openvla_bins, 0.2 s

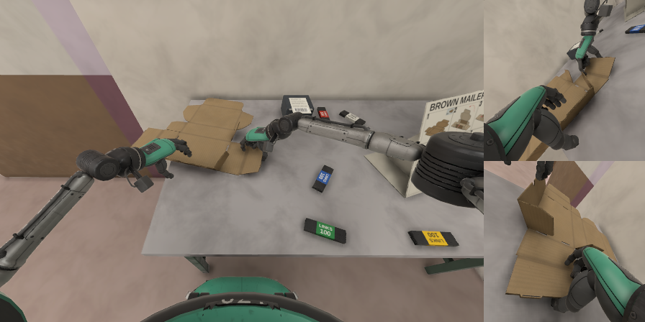R 44 -28 696, -2 61 79, -83 -45 33, 48, tips 13 4 123, 15 89 124, 6 44 74, -10 40 66, -22 39 60. L -199 10 572, 16 41 90, -53 80 -27, 71, tips 15 -3 124, 21 -89 125, 4 -89 125, -12 -89 122, -27 -86 110. Base. Head 0 46. Camera 1319, 0 -63 -78

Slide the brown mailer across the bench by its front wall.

128 128 128 128 128 128 88 128 128 128 128 128 128 128 128 128 128 128 128 128 128 128 113 118 132 135 117 108 129 128 121 128 128 135 128 128 134 128 128 134 128 128 133 128 128 128 128 128 128
